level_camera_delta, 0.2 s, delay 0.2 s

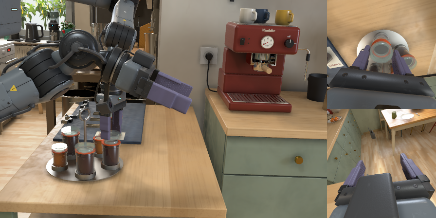R 45 168 669, 93 36 -8, -8 -1 -100, 94. L -142 384 1056, -1 100 0, -38 -1 -93, 57. Base. Camera 1302, 1 28 96, 100 -4 0

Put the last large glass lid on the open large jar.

L499505501500500500495 B500500500
